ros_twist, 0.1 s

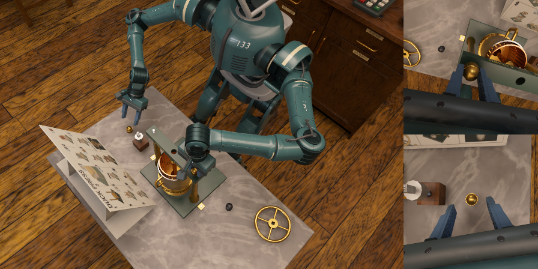R 467 -205 59, 47 11 -87, 24 -97 0, 55. L 493 228 278, -1 0 -100, 8 -100 0, 26. Base. Camera 782 502 1178, -38 -34 -86, -72 70 4

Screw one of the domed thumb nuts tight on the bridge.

right_twist: {linear: {x: 0.000, y: 0.000, z: 0.000}, angular: {x: 0.00, y: 0.00, z: 0.00}}
right_gripper: {position: 0.055}
left_twist: {linear: {x: 0.000, y: 0.000, z: 0.000}, angular: {x: 0.00, y: -0.03, z: -1.96}}
left_gripper: {position: 0.023}
cmd_vel: {linear: {x: 0.000, y: 0.000}, angular: {z: 0.00}}
